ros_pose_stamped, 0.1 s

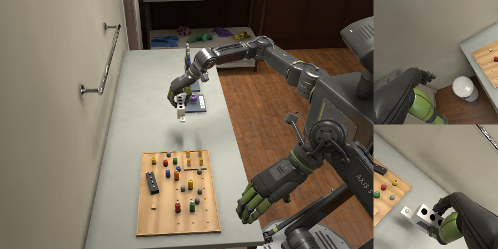R 474 -462 178, 1 -2 -100, 98 -19 1, 24, tips 14 27 124, 23 66 125, 5 66 125, -11 42 56, -22 42 51. L 456 223 336, 0 0 -100, -100 0 0, 96, tips 15 12 123, 21 -106 124, 4 -106 125, -13 -107 122, -28 -104 102. Base. Camera 758 646 949, -21 -76 -61, -96 28 -1
right_pose: {position: {x: 0.4741, y: -0.4621, z: 0.1783}, orientation: {x: 0.772, y: 0.635, z: -0.003, w: 0.008}}
right_gripper: {position: 0.0238}
right_thumb: {thumb_x: 0.0142, thumb_y: 0.0271, thumb_z: 0.1242}
right_index: {index_x: 0.0227, index_y: 0.0660, index_z: 0.1254}
right_middle: {middle_x: 0.0053, middle_y: 0.0658, middle_z: 0.1253}
right_ring: {ring_x: -0.0105, ring_y: 0.0424, ring_z: 0.0559}
right_little: {little_x: -0.0222, little_y: 0.0417, little_z: 0.0512}
left_pose: {position: {x: 0.4561, y: 0.2228, z: 0.3358}, orientation: {x: 0.707, y: -0.707, z: -0.001, w: 0.000}}
left_gripper: {position: 0.0960}
left_thumb: {thumb_x: 0.0150, thumb_y: 0.0120, thumb_z: 0.1231}
left_index: {index_x: 0.0211, index_y: -0.1057, index_z: 0.1242}
left_middle: {middle_x: 0.0040, middle_y: -0.1062, middle_z: 0.1253}
left_ring: {ring_x: -0.0126, ring_y: -0.1069, ring_z: 0.1215}
left_little: {little_x: -0.0282, little_y: -0.1044, little_z: 0.1022}
base: {forward: 0.0000, left: 0.0000, turn_left: 0.000}

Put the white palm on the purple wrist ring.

right_pose: {position: {x: 0.4470, y: -0.5104, z: 0.1788}, orientation: {x: 0.770, y: 0.638, z: -0.006, w: 0.009}}
right_gripper: {position: 0.0092}
right_thumb: {thumb_x: 0.0172, thumb_y: 0.0601, thumb_z: 0.1112}
right_index: {index_x: 0.0209, index_y: 0.0482, index_z: 0.1195}
right_middle: {middle_x: 0.0053, middle_y: 0.0497, middle_z: 0.1185}
right_ring: {ring_x: -0.0103, ring_y: 0.0423, ring_z: 0.0559}
right_little: {little_x: -0.0216, little_y: 0.0413, little_z: 0.0512}
left_pose: {position: {x: 0.4560, y: 0.2229, z: 0.3358}, orientation: {x: 0.707, y: -0.707, z: -0.001, w: 0.001}}
